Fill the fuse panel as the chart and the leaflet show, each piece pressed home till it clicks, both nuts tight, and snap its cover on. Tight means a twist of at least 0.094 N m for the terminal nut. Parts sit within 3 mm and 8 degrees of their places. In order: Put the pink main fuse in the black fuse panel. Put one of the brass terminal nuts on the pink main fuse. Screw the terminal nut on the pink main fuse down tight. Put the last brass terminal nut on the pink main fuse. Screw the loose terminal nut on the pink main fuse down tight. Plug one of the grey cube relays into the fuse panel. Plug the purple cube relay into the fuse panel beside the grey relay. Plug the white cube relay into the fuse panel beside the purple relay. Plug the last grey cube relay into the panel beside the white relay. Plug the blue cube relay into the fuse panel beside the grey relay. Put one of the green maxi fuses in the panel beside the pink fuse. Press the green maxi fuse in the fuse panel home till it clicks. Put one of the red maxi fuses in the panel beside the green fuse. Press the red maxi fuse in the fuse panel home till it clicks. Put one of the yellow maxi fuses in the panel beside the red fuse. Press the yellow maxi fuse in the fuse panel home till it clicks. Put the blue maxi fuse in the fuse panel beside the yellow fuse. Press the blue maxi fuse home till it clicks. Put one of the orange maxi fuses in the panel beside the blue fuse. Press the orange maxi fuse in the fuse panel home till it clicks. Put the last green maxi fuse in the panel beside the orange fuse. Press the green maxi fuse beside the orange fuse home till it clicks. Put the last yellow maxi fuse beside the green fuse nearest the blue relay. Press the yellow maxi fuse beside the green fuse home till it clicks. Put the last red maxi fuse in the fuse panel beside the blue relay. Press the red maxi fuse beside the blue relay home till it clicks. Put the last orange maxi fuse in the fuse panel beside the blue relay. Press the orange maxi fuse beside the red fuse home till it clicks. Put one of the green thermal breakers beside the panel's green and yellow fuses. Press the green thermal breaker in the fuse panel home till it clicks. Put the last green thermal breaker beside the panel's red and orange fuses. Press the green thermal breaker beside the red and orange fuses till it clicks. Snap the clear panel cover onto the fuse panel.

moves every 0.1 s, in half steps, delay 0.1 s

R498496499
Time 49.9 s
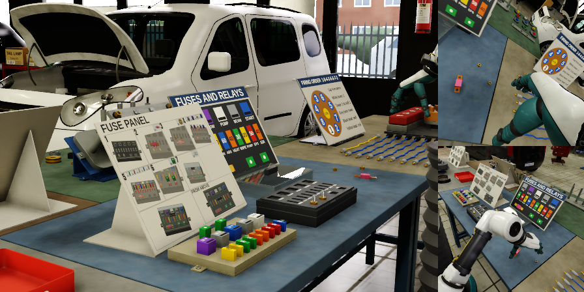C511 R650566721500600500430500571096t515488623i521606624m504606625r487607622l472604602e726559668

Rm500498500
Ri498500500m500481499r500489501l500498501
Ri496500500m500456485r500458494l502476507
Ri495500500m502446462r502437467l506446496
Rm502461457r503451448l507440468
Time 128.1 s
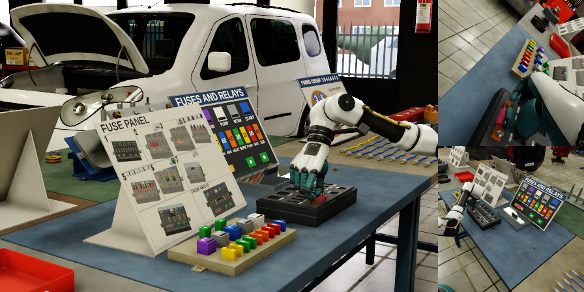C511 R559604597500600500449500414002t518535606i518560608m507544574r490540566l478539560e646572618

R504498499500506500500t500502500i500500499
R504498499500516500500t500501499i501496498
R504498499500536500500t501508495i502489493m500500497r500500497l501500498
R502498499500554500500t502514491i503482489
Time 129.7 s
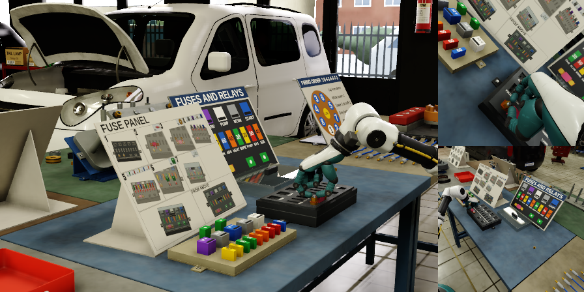C511 R560604599500600500407500537000t515536605i518557608m507545563r490541557l478541552e658581594

R501498489500560500500t507517490i504484490r499501499l500501499
R499496488500560500500
R499496488500560500500
R499496490500548500500
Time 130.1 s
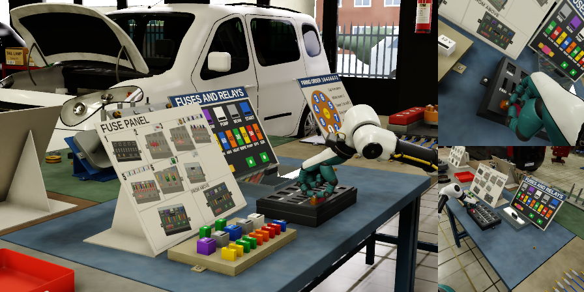C511 R560604598500600500430500572000t513537605i519556607m507545563r490542556l478542551e655577588

R499498490500526500500
Rt507517490i504482489r500501500
hold
hold
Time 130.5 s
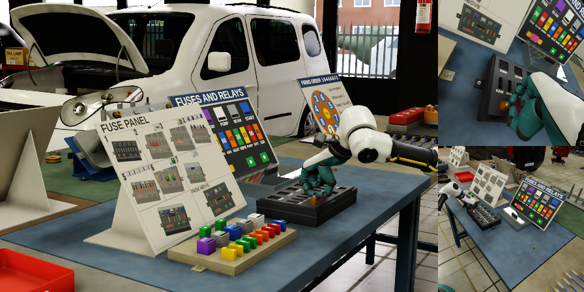C511 R560604599499600501439499579000t513543603i519554607m507545563r490543556l478542551e653576586

R499496488
R500496485500494500500t505506496i502490492m500500503r500499502l500499501
Rt504495503i500500498m500499506r500499504l501499503
R500494485498490501500t503488504i499508501m499499510r500497507l501498507
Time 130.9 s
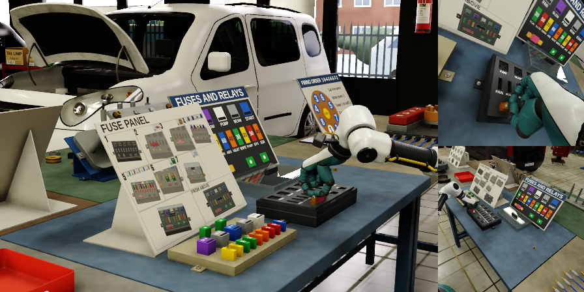C511 R560604599499600501438499578000t514544602i520555607m507544566r490542558l478541552e653576586

R499492488498456499500t503486505i498509501m500499508r500498507l501499504
R497490490499416498500t504486505m500500502r500499505
R498490499502394499500t502494501i499502500m500500502l500500502
R499492502501390502500t501500500r500500502
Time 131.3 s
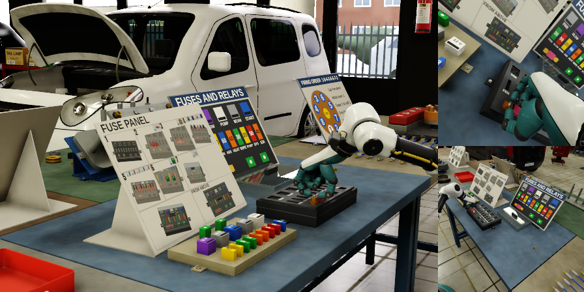C511 R559603597501600500409501541009t518529607i518563608m506543572r490540565l478540557e657580592

R501494502499390502500t500502499
R500494500498388501500l500500501
R499492496500388500500
R499492496501388502500
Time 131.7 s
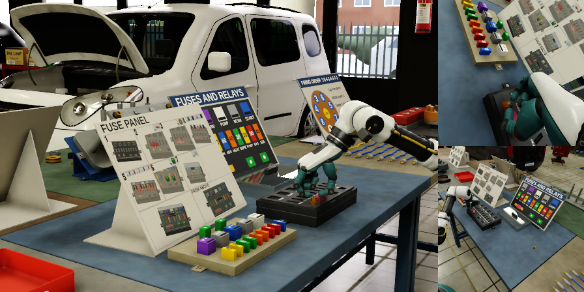C511 R559603597501600501403501476007t518531607i518563608m506543574r490540566l478540559e657581605

R501500496498388501500
R501506498498396501500l501499501
R501502498496432501500
R501498498496472501500
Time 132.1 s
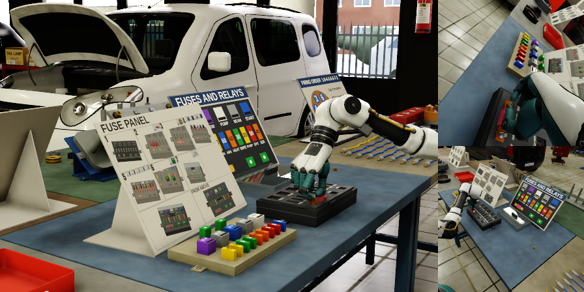C511 R559604597500600501447500415006t518532606i518563608m506543574r490540566l479539560e647573618

hold
hold
R502498499500502500500t500504501i501495500
hold
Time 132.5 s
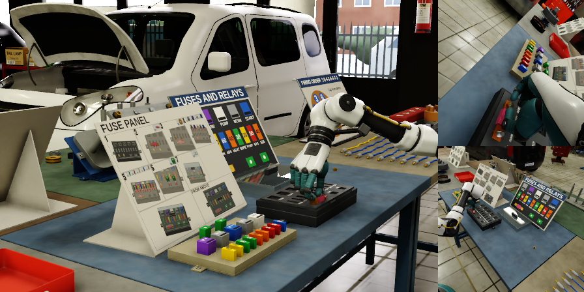C511 R559604597500600500448500414005t518532606i518562608m506543574r490540566l479539560e646572618

R502498499500504500500i501495500
R502498499500508500500t500502500i500500499
R502500499500526500500t500498500i500499499
R502500499500546500500t500504497i501492496m500500499r500501498l500501499
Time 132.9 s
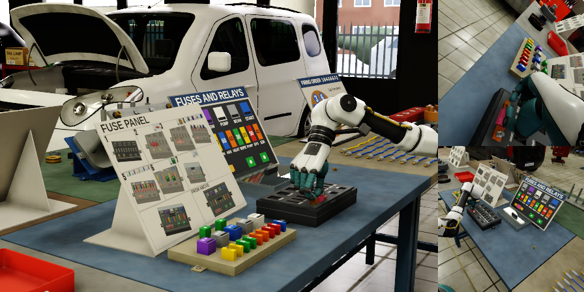C511 R559604597500600500442500419001t518535606i518560608m506543574r490540566l479539560e648573618

R504498499500558500500t501511493i502485492m500500497r500500497l500500497
R506498498500562500500t503517490i504482489r500500497l501500497
R506498498500562500500m500500497r500500497l501500497
R504498499502562499500t505518490i498482489m500500497r500500497
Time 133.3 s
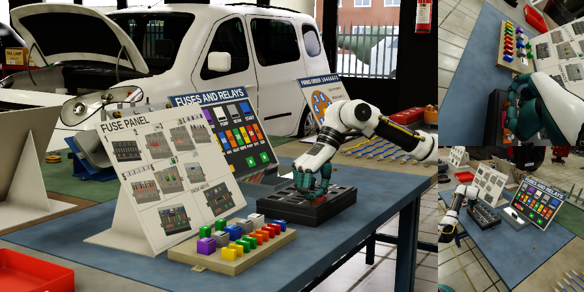C511 R559604596500600499414500449001t514535606i520559608m506543571r490540563l479539556e655579613

R500498506502562501500i502481488m500500497r500500497l500500498
R499498511502562501500m500500497r500500497l500500498
R500498513502562499500
R501498512502562499500t504518489m500500497r500501497l500501498
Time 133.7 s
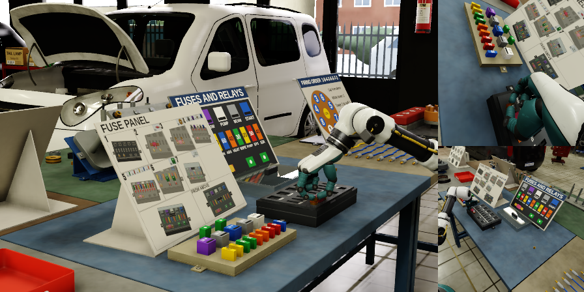C511 R559604595500600499401500489000t516535606i520556608m506543567r490540559l479539554e658582603

R501498512502562499500
R502498514502564501500t504517489m500500497l500501498
R503496516502564501500t503517489i502486491m500501498r500501499
R501496512502562499500t501516491i502488493m500501498l500501499
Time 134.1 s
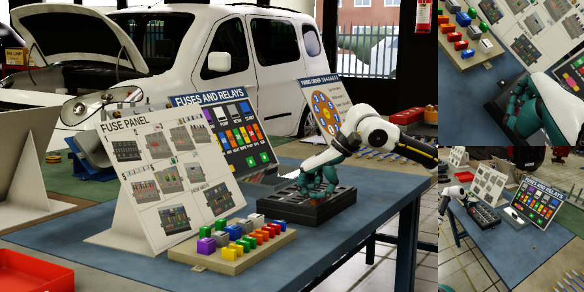C511 R559604595499600499405500531000t519539604i520550604m506544564r490541557l478541552e659581594

R502498514502562499500m500501499r500501499l500501499
R504500513500562500500t502517490i503487491m500501499r499501499
R508502512500564500500r499501499
R507504510501552498500r500501499
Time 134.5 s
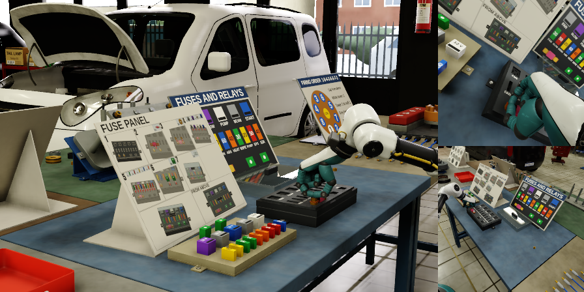C511 R559604596499600499426500568000t518540604i520549605m506545563r490542556l478542551e655577587

R509504510501528498500
Rr500501500
hold
R502496501500500500500
hold
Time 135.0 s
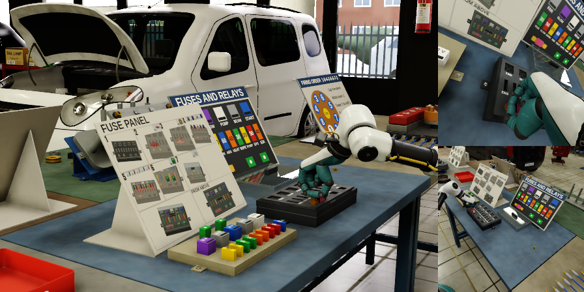C511 R559604596499600500435500576000t518540604i520549605m506545562r490543556l478542551e653575586

Rt502516490
Rt502516489
Ri503488490
R505496503t502514490i503489491
R509496508500496500500t501507494i502497496m500500502r500499502l501499502
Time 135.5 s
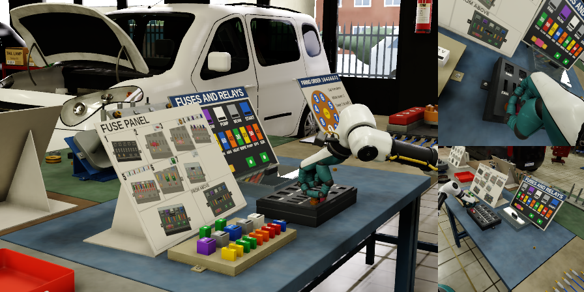C511 R559603596499600500435500576000t518540605i520550606m506545562r490543556l478542551e653575586

R510494512502494499500t500495501i500509501m500500505r500499504l501498505
R509494510t499488502i499515503m500498511r500498509l501498507
R506494507502488499500t497487503i497515504m500498508r500498507l500499506
R502496501499452498500t499493501i498509502m500500505
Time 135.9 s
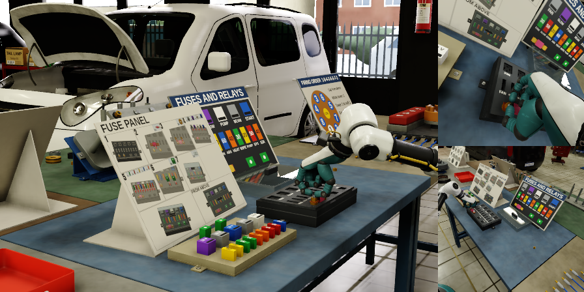C511 R560603597500600501432499574005t518532606i520561607m506543571r490541563l479539557e654576586

R499494498500414500500i498502500m500500502r500500502l500500502
R499492498500396500500t500501500i499499500r500500501
R499494498500394500500t500502500i499498500m500500501
R499494498498394501500
